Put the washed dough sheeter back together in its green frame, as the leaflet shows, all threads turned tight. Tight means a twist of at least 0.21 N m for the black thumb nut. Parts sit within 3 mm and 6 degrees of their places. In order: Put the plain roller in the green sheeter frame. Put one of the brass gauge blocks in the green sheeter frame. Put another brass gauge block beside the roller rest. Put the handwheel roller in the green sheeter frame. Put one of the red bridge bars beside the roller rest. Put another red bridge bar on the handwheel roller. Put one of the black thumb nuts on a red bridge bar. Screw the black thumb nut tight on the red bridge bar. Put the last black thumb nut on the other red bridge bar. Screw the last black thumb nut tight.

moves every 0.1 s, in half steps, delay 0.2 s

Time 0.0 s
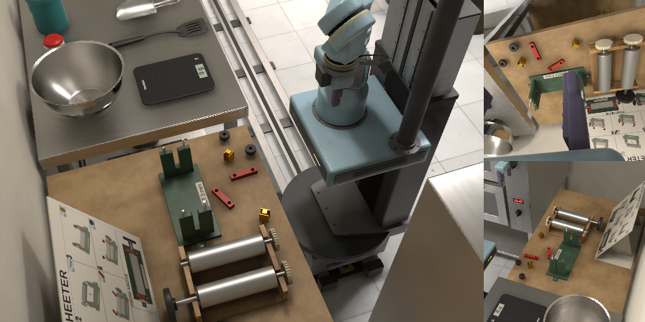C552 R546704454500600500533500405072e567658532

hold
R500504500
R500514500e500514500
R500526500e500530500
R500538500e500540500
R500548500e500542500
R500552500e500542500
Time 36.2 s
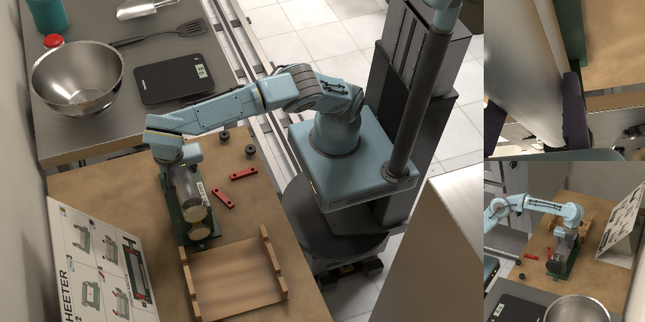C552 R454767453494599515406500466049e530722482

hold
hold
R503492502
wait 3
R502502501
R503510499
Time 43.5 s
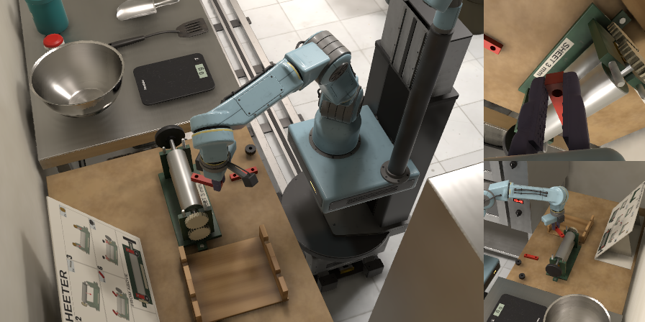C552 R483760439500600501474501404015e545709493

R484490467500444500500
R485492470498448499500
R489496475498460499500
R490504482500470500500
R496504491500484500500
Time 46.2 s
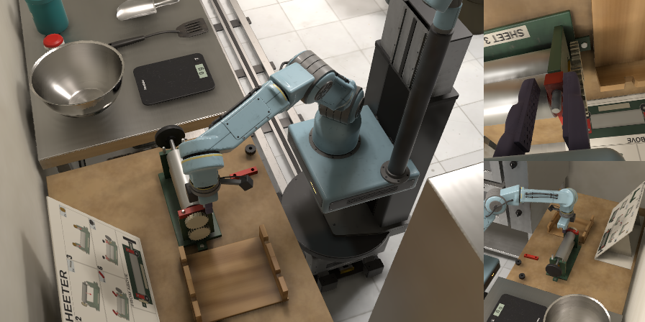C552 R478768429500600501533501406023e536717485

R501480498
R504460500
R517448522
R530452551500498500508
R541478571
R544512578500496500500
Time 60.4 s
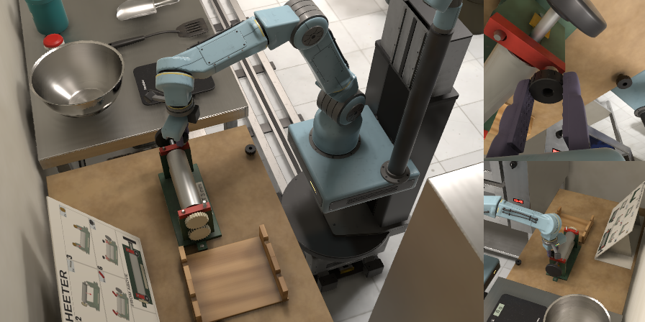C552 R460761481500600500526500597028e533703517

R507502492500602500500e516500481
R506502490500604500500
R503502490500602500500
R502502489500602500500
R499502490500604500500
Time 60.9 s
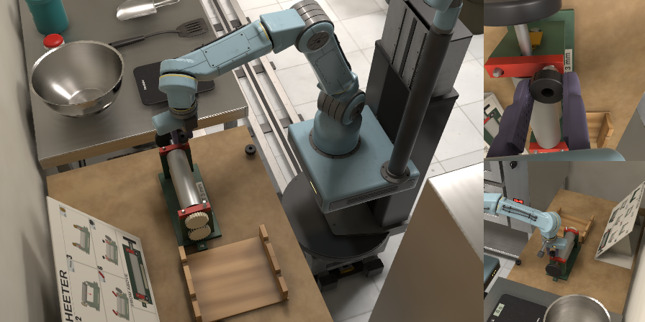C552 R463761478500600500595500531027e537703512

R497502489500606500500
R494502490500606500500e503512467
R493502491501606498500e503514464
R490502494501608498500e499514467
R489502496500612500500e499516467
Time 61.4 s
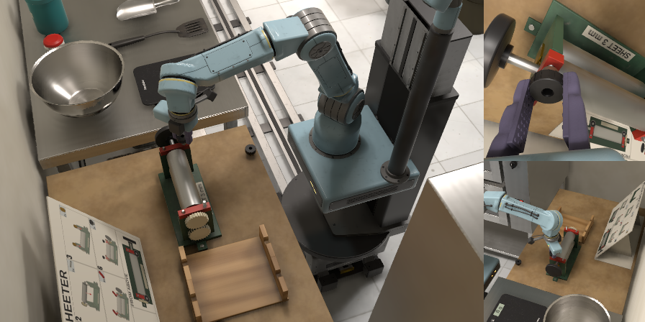C552 R462761475499600500578501437027e538705505

R488502497500612500500e500518465
R488502500500616500500e497520461
R486502503500618500500e497520461
R487502506498618499500e497522461
R490502508498618499500e498524460
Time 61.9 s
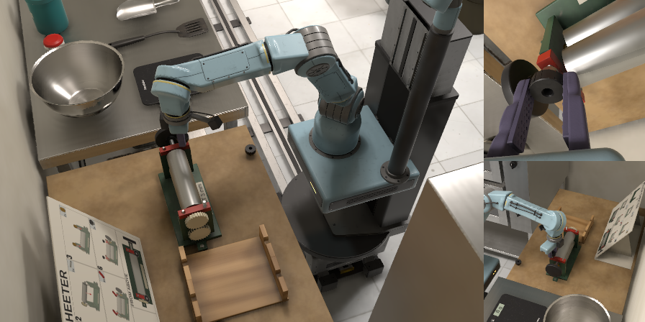C552 R459761474499600500493500400027e538709497

R491504511500616500500
R493504512501616498500
R496504514501618498500
R498504515500618500500e501536452
R501504514500616500500e500542449
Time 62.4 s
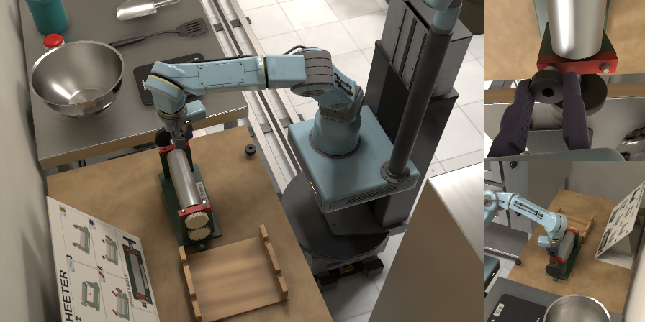C552 R456761476500600500407500463027e537715486

R503504514500618500500e497544450
R506504513500618500500e497548450
R510504511500618500500e495552450
R511504509500618500500e491556453
R513504505500618500500e489558456
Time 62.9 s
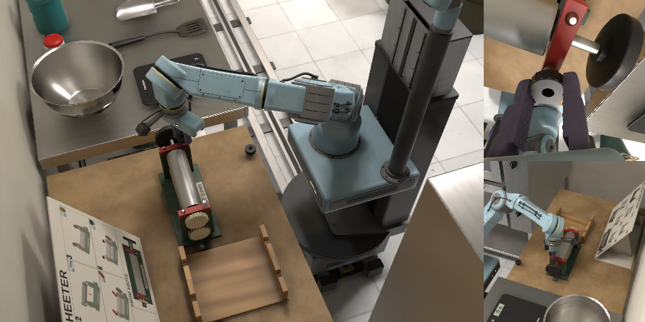C552 R457761480499600500426500568027e537726473

R512504503500618500500e486558461
R511504502500592500514e487546471
R504504505500544500500
R497502505500482500500
R491500504500426500500
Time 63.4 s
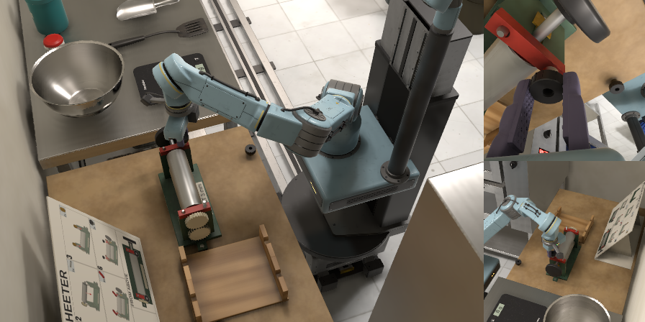C552 R461761481499600500522500598031e535740463

R486498501500394500500
R483500497500384500500
R485500494500382500500
R488498488499384502500
R490498485499382502500e502458543
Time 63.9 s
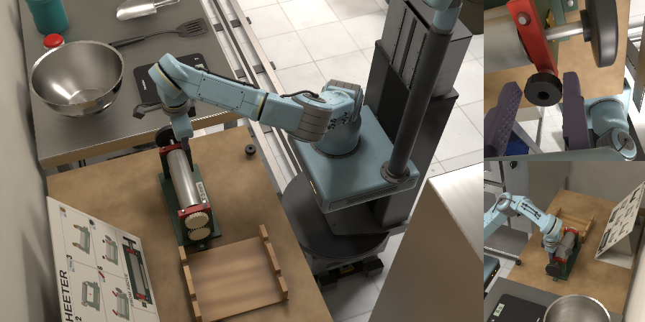C552 R458761481500600500457500590041e536731470

R493498484500384500500e499464541
R496500484500384500500e498464543
R500498484500384500500
R506500482500384500500
R509500485500384500500
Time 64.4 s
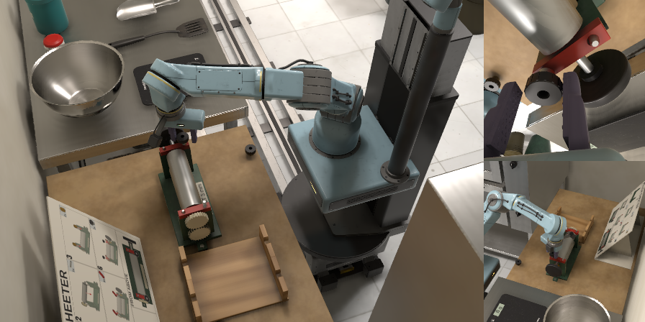C552 R455761478500600500400500500041e537719482

R512498488500382500500
R513498489500382500500e505476535
R517500491500384500500e507478532
R518500497500386500500e506478536
R518498501499384502500e507478539
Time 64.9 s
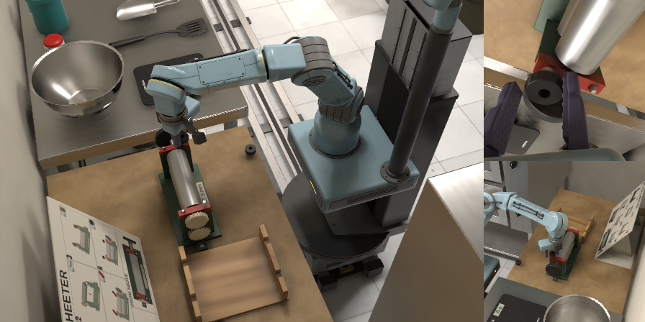C552 R458761474500600500457500410041e537711494

R516500505499388502500
R515500506500390500500
R512500512500392500500
R509500512500394500500
R508500514502396501500
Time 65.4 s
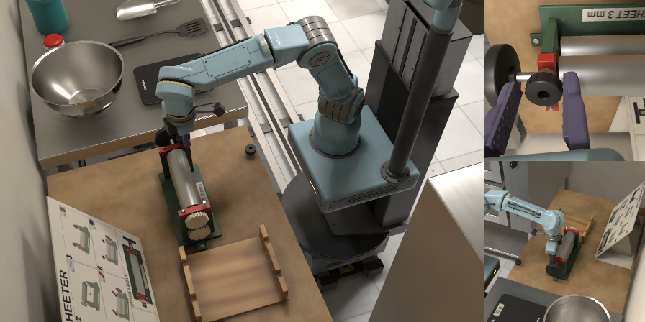C552 R462761474500600500560500420041e538705504

R505500515499398502500
R502498515500398500500e499494521
R498500515500400500500e498496515
R495500513500400500500
R491498515500400500500
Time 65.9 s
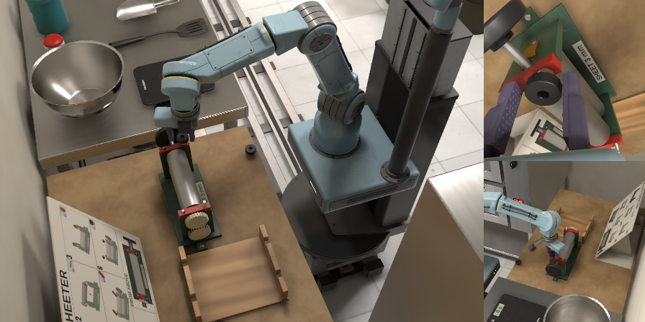C552 R464761478500600500600500507041e538702512

R491500511500404500500
R489500507500404500500
R485500505500404500500
R489500503500436500500
R497500501500474500500
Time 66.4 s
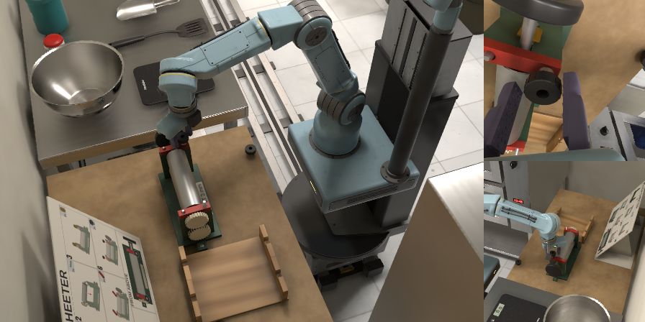C552 R461761481500600500545500589041e534702517

hold
hold
R499500497500502500479
R500500496500508500500
R503500495500542500500
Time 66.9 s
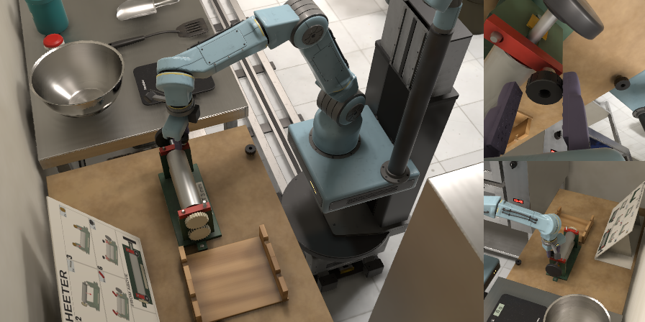C552 R461761481500600500525500597041e533702517

R508500495500578500500
R509500493500596500500e515500483
R510500492498602499500e516500481
R508500491500602500500e513502482
R504500489500600500500
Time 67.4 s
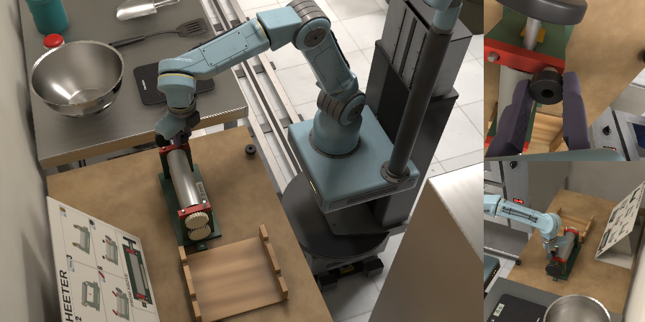C552 R462761480500600500569500572028e535702515

R503500488500600500500
R500500488500602500500
R497500489500602500500
R494500490500604500500
R493500491500604500500e503510467
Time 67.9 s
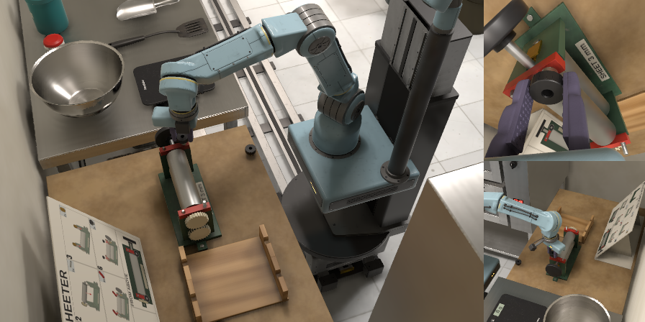C552 R463761477500600500599500484028e537703510

R491500492500608500500e504514463
R490500494500612500500
R488500497500614500500
R487500499500616500500
R487502502500616500500e498520460
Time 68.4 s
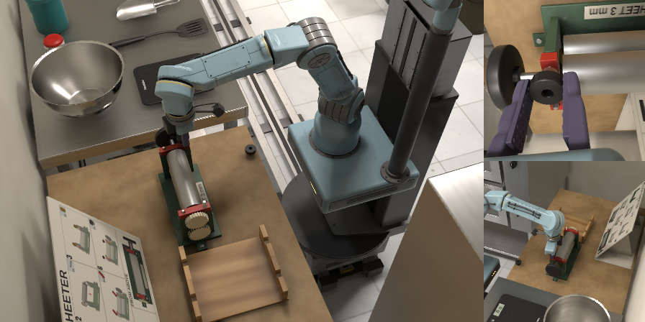C552 R461761474499600500538500408028e538706502

R487502506500618500500e500524458
R488502509500616500500e498524460
R489502510500618500500e500526458
R493502512500616500500e500528458
R496502514500616500500e500530458
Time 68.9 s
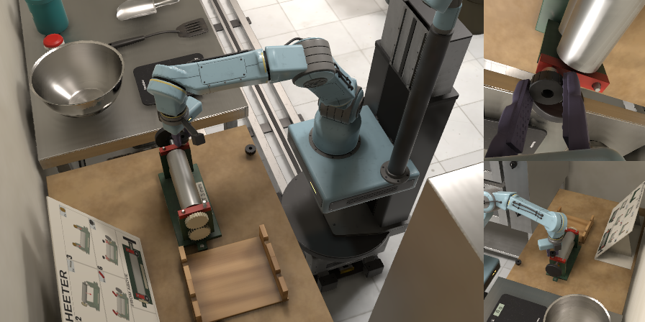C552 R457761475499600500433500425028e538712491

R498502515500616500500e501534456
R501502517500618500500e500538453
R505502515500616500500e500540453
R508502514500618500500e498544452
R509502512500618500500e495550453
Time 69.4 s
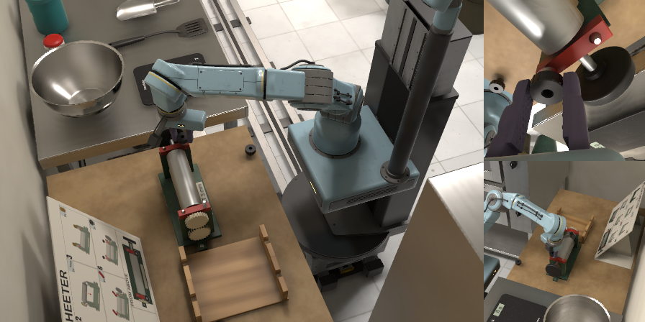C552 R456761478499600500404499527028e538721479

R511502509500616500500e493554454
R512502507500616500500
R514502504500618500500
R512502503500596500513
R507502504502548501500
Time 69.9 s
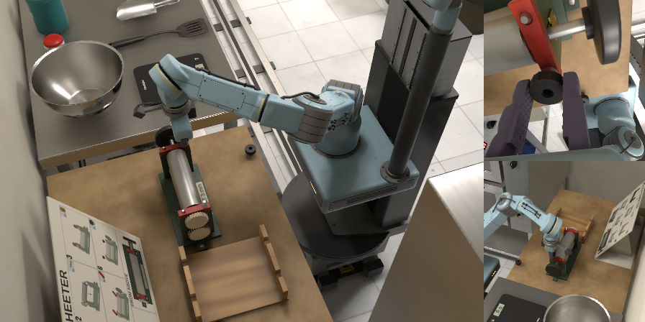C552 R459761481500600500482500598028e536734467

R499502506502490501500
R490502506500430500500
R485500502500394500500
R483498497500384500500
R485500491500382500500
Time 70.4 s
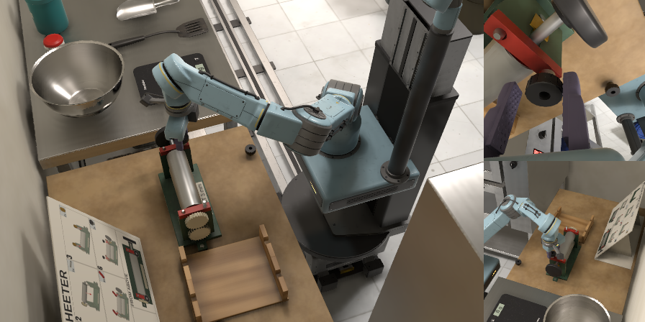C552 R460762482499600500502500600041e535737465

R486498489500384500500e502454543
R490498485500384500500e500458542
R493500484500382500500e501460545
R497500482500384500500e499464544
R500500481500384500500e499466544
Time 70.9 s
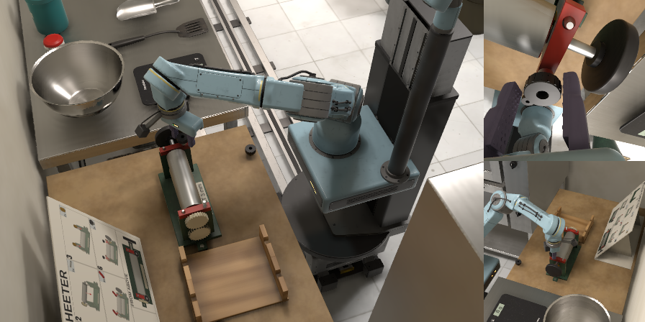C552 R456762479500600500411500545041e537723477

R505498484500384500500e500468542
R509498485500382500500e502470540
R511500486500384500500e503472539
R515500490500384500500e503474539
R517500494500384500500e504476540
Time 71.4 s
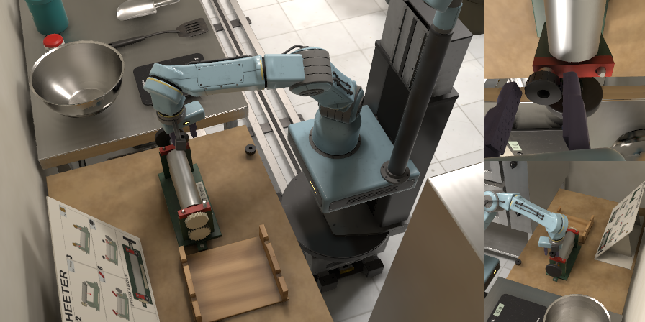C552 R456762475499600500421500439041e537714489

R518498497500384500500e504478540
R519498500500384500500e505480538
R516500505500388500500e505482535
R515500506500390500500
R513500510500392500500
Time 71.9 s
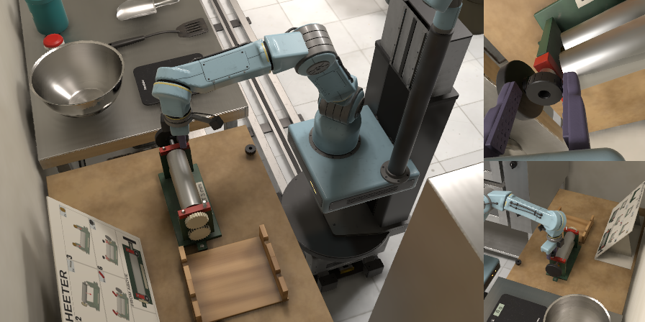C552 R461762473500600500520500402041e538707500

R511498513500392500500
R507500516500396500500
R505500515500398500500
R501500514500400500500
R498500515500400500500e499494518
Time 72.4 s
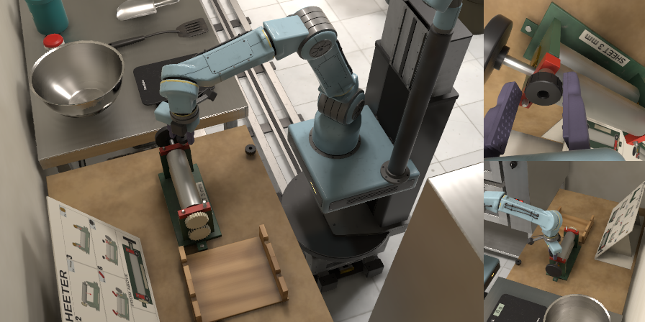C552 R464762476500600500595500467041e538703509

R495500516500400500500e498496515
R493498512499400502500e493498516
R490500513500402500500e491500515
R489500507500402500500
R486500503500404500500
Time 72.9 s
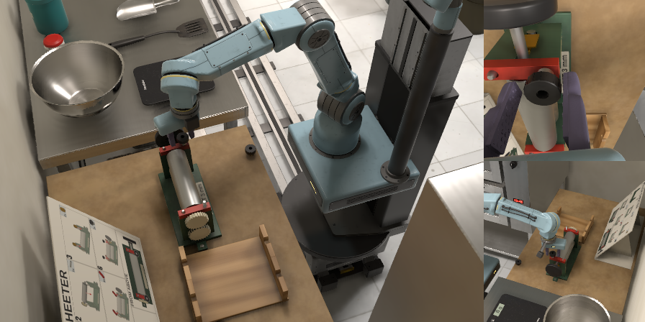C552 R463762480500600500581500559041e537702515

R489500503500434500500
R495500501500472500500
R500500500500494500500
R500500500
R500500500500500500479
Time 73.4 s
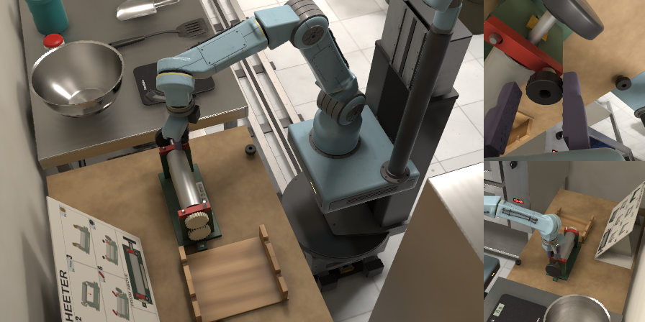C552 R460762481500600500526500597041e534702517

hold
R499500497500502500500
R503500495498530499500
R508500495498570499500
R509500493500592500500
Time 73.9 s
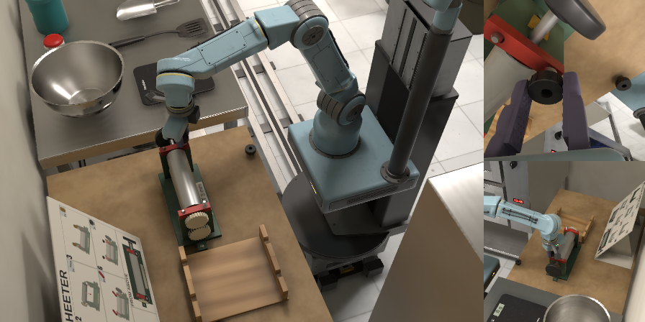C552 R460762481500600500526500597029e533703517

R509500493500600500500
R508500491500602500500
R506500490500604500500e512502477
R503500490500604500500e511504474
R500500488500600500500
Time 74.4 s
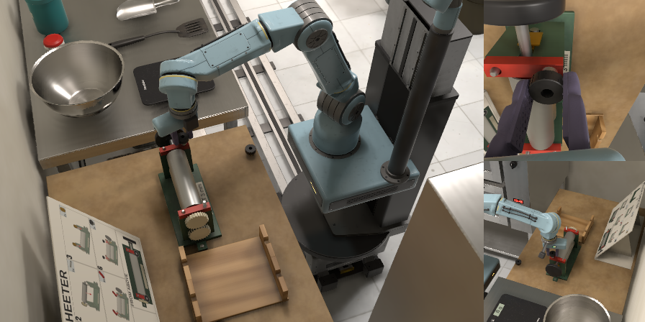C552 R463762479500600500588500547028e536702514

R499500490500600500500
R496500491500604500500
R493500491500606500500
R491500492500608500500e502512466
R490500494500610500500e501514463
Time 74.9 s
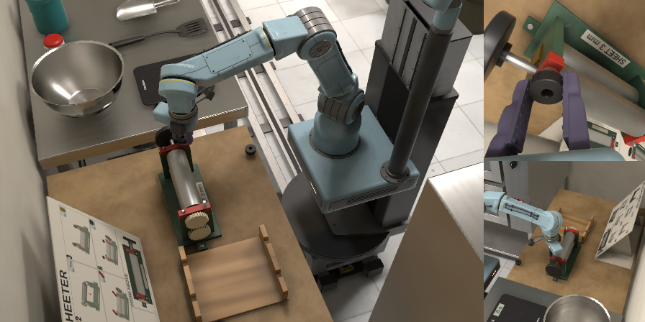C552 R463762476500600500588500453028e538704508

R489500496498610499500e500516465
R487500499498614499500
R487500502500618500500
R488500504500618500500
R489500507498616499500e498524460
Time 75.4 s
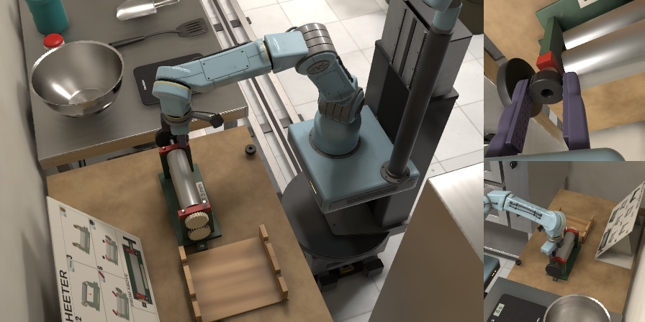C552 R460762474499600500502500400028e538708498

R489502510498618499500
R493502512500618500500
R495502513500618500500
R498502515500618500500e500534453
R501502514501616498500e500538449
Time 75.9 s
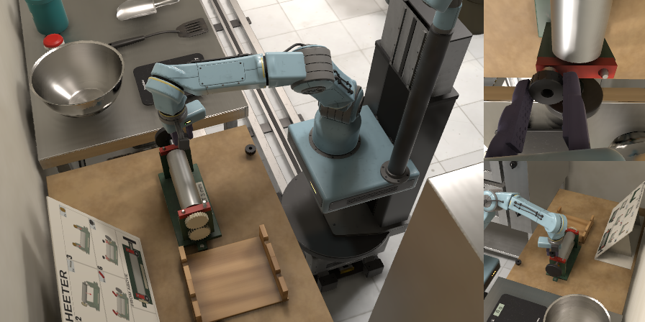C552 R456762476499600500411499455028e538714488

R503502514501618498500e499540451
R506502513500618500500e498544452
R509502512500618500500e495550453
R511502509500616500500
R512502507500618500500
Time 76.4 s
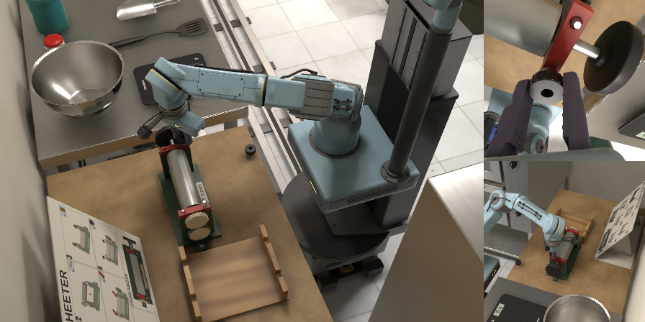C552 R457761480499600500421500562028e538725475

R512502503500618500500
R512502503500606500512
R507502504500564500500
R500502504500510500500
R492502505502448501500
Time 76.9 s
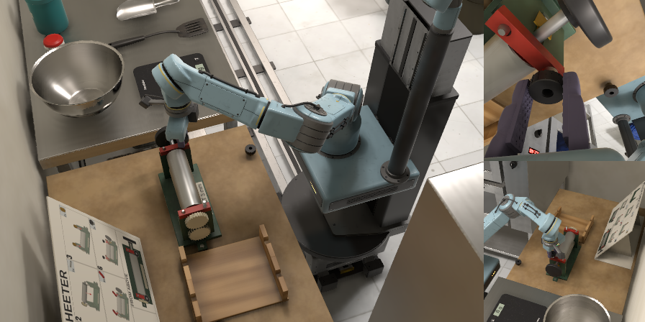C552 R460761481499600499517501599031e536738464

R486500503502402501500
R485498498500384500500
R484500493500382500500e502448543
R486500489500382500500e500454542
R488498486500382500500
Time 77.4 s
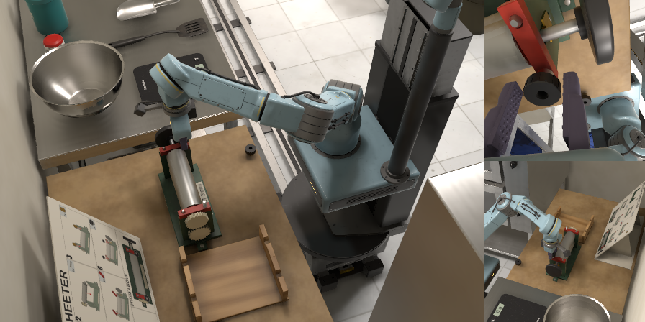C552 R458762482499600500465500594041e537731469

R492498486500384500500
R496500484500384500500
R500500481500384500500
R504498481500384500500e500472539
R507498484500384500500e502474536
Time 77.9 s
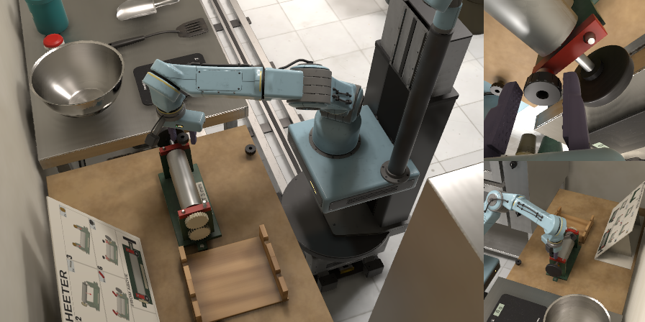C552 R455762478500600500400500509041e537719482

R511500486500382500500e503474539
R513500489500384500500e503474539
R517498491500382500500e504476540
R516498496500384500500e505478538
R519500500500384500500e505478538
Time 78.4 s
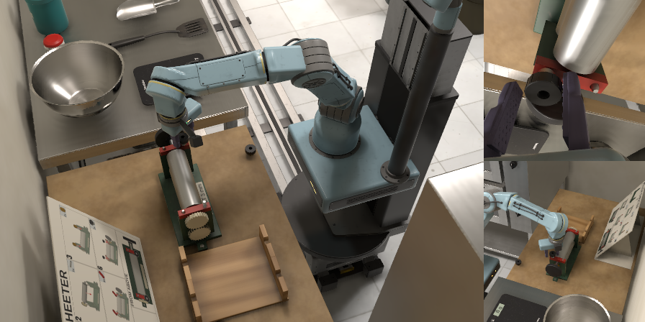C552 R457762474500600500449500414041e537711493

R519500504500386500500e505480538
R515500506500388500500e505482535
R513500510500390500500e501484533
R512498512500394500500e502486532
R511500513500394500500
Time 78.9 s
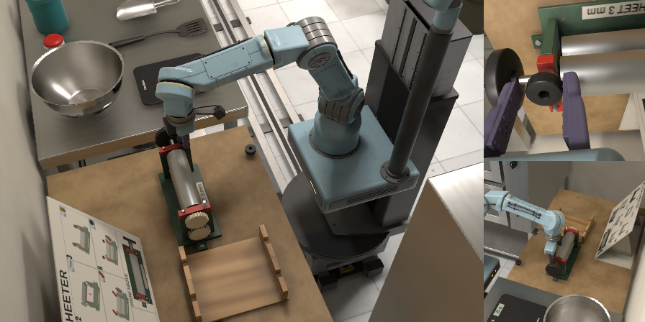C552 R462762474500600500554500416041e538706503

R505500515500396500500
R501500517500400500500
R498500515500400500500
R496500514499398502500
R495500513499402502500
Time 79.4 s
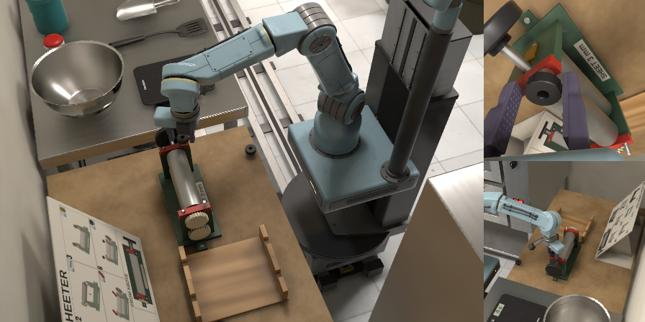C552 R464762478500600500600500499041e538702512

R492498514500402500500
R488500509500402500500e487502506
R485500505500402500500
R489500503500420500500
R492500502500460500500
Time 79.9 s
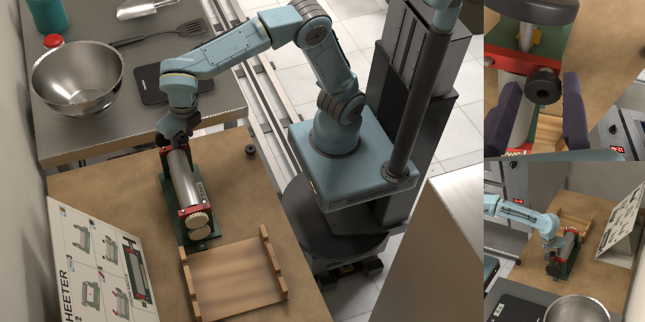C552 R462762481500600500559500581041e535702516

R498500499
hold
hold
R501500498500500500480
R499500497500506500500
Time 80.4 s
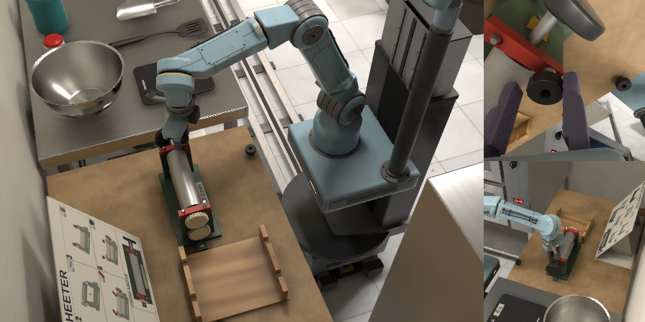C552 R460762481500600500526500597041e533702517

R505500496500538500500
R508500495500574500500
R509500493500594500500
R507500492500596500500
R505500491500598500500
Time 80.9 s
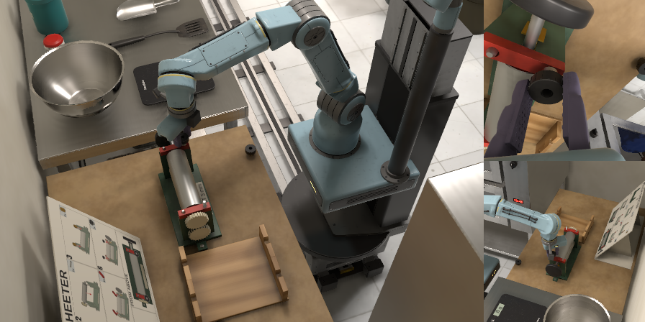C552 R462762480500600500560500580029e534702516

R504500489500600500500e511504478
R502500489500602500500e510504476
R500500488500602500500e507506476
R497500489500604500500e505508475
R494500490500604500500e504508474
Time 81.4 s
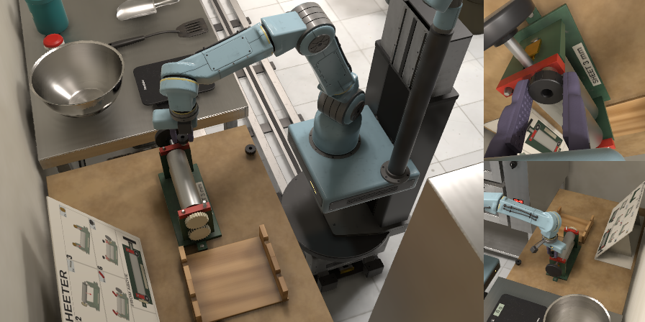C552 R463762477500600500600500497029e537703511

R493500491500608500500e502510473
R491500492500610500500e501512470
R490500494500608500500e500514469
R490500497500600500500e500514469
R491500499498588499512e500512472
